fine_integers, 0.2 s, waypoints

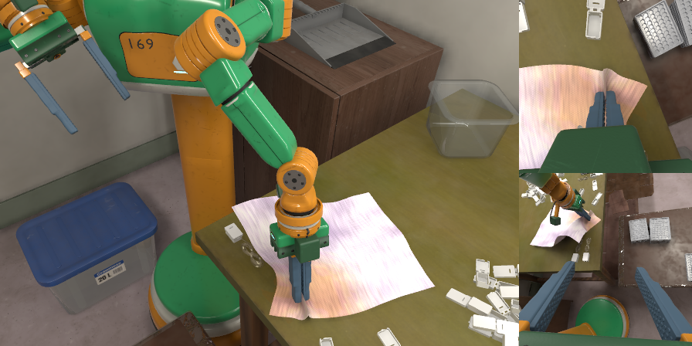R 291 -50 994, 31 61 -73, 66 -70 -29, 80. L 398 278 738, 22 10 -97, 44 -90 1, 2. Camera 806 262 1370, -73 -10 -67, -14 99 1
29097,-5045,99416,-23960,-8031,-7152,8000,39798,27827,73842,-29930,-6933,-3673,200

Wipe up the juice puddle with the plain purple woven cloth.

29097,-5027,99416,-23969,-8040,-7164,8000,37503,27576,73549,-29917,-6960,-3497,0
